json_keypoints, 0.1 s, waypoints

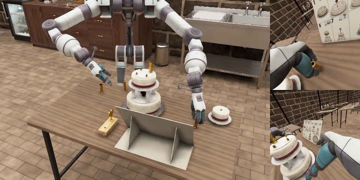R 680 -97 994, -12 71 -70, 99 17 0, 84, tips 22 -14 152, 22 127 154, 8 54 93. L 897 465 826, 0 1 -100, -96 -27 0, 31, tips 21 -33 153, 30 -84 155, 6 -84 154. Base. Camera 2110 132 1750, -86 -3 -51, -3 100 -1
{"right": {"points": [694.5, -182.1, 1077.1, 628.8, -106.0, 993.4, 731.3, -88.2, 993.8], "thumb": [21.7, -13.6, 151.9], "index": [22.1, 127.3, 153.6], "middle": [8.2, 54.4, 93.1]}, "left": {"points": [897.4, 464.0, 945.8, 872.4, 458.1, 825.8, 921.4, 472.0, 825.7], "thumb": [21.2, -32.6, 153.3], "index": [29.5, -84.3, 154.5], "middle": [6.2, -83.5, 154.5]}, "base": [0.0, 0.0, 0.000]}

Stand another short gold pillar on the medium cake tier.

{"right": {"points": [693.7, -182.3, 1077.7, 627.8, -106.2, 994.0, 730.7, -88.4, 994.4], "thumb": [22.3, -12.4, 152.0], "index": [21.9, 129.1, 153.0], "middle": [8.3, 54.0, 93.7]}, "left": {"points": [897.0, 464.0, 941.4, 877.4, 459.7, 821.3, 916.4, 470.8, 821.4], "thumb": [21.3, -37.8, 153.3], "index": [29.5, -77.7, 154.5], "middle": [6.2, -77.0, 154.4]}, "base": [0.0, 0.6, 0.000]}
